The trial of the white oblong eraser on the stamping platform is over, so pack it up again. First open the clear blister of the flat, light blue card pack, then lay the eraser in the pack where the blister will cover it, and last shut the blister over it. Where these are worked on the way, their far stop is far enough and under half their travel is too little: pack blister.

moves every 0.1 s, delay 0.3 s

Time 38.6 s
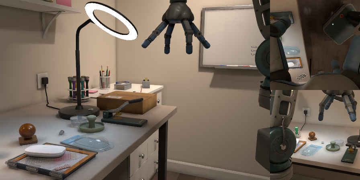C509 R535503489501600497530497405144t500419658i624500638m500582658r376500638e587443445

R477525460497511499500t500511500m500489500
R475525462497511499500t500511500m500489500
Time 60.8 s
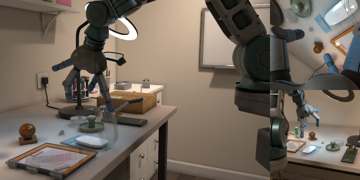C509 R453534462466588534447512416073t500454657i624500638m500546658r376500638e541451426

R475525516
R480527512
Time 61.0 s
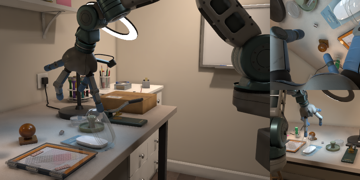C509 R443537468464587535448512416073t500454657i624500638m500546658r376500638e531458429

R486527508
R491525505
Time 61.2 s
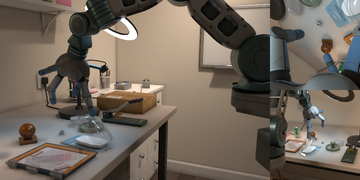C509 R437543472464587535448512416073t500454657i624500638m500546658r376500638e525463430

R494520503
R496516502
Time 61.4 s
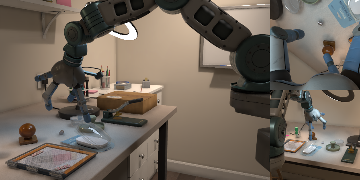C509 R434549474464586535448513416073t500454657i624500638m500546658r376500638e521468431

R497512502
R499508501
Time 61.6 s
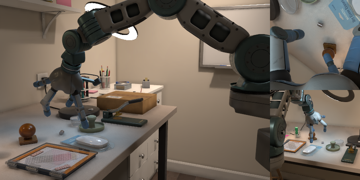C509 R432552475464586535448512416073t500454657i624500638m500546658r376500638e520469431

R500505500
hold
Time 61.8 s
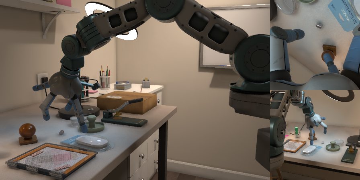C509 R431556475463586535448512416073t500454657i624500638m500546658r376500638e518472432

R500501500
hold
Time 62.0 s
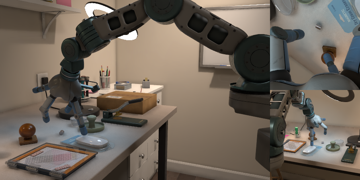C509 R431557475463586535448512416073t500454657i624500638m500546658r376500638e518472432

R500499500
R500492500
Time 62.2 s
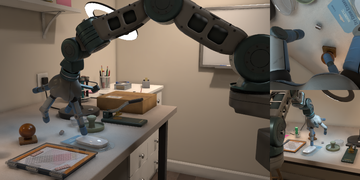C509 R431557475464586535448512416073t500454657i624500638m500546658r376500638e518473432

R501482499t500494500i500500499m500506500
R508471496499501498500t500484500m500516500e511488498
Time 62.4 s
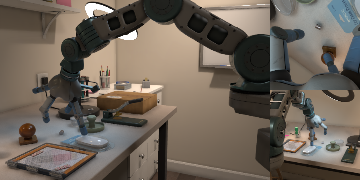C509 R431557475464586535448512416073t500454657i624500638m500546658r376500638e517473432

R516465491497501495500
R529471484493501490500
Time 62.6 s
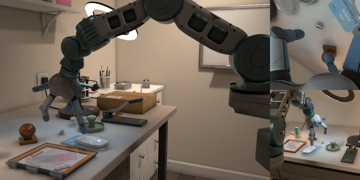C509 R431555475463586535448512416074t500454657i624500638m500546658r376500638e518472432

R540481477491502486500
R545487474491502485500
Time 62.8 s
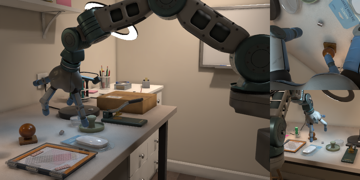C509 R434548474465587535447512416091t500444658i624500638m500555658r376500638e520469431

R544489475491502485500
R536491480492502487500
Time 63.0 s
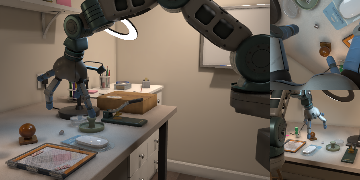C509 R441542470473591530448512416104t500438657i624500638m500561658r376500638e523465431

R525494486494502490500
R513497493496501494500
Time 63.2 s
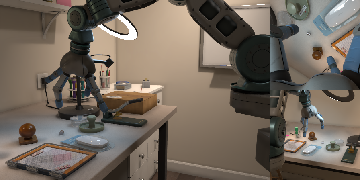C509 R453539463485596523448512416105t500438657i624500638m500562658r376500638e529458429

hold
hold
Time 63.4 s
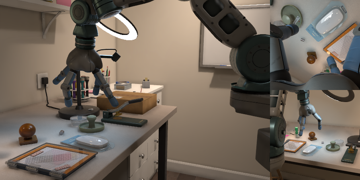C509 R458538460491598520448512416105t500438657i624500638m500562658r376500638e530457428

hold
hold
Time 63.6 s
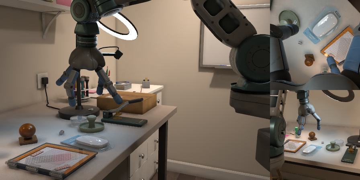C509 R460538459494598518448512416105t500438657i624500638m500562658r376500638e531457428

hold
hold
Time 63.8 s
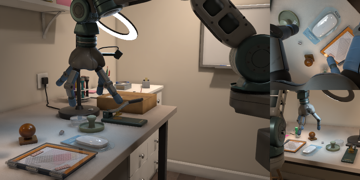C509 R460538459494598517448512416105t500438657i624500638m500562658r376500638e530457428

hold
hold
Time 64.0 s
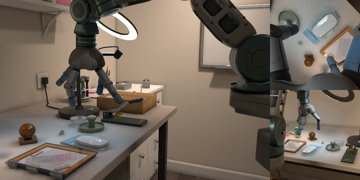C509 R460538459494598517448512416105t500438657i624500638m500562658r376500638e530457428

hold
hold
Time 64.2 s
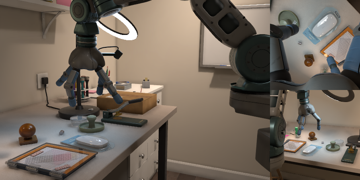C509 R460538459494598517448512416105t500438657i624500638m500562658r376500638e530457428

hold
hold
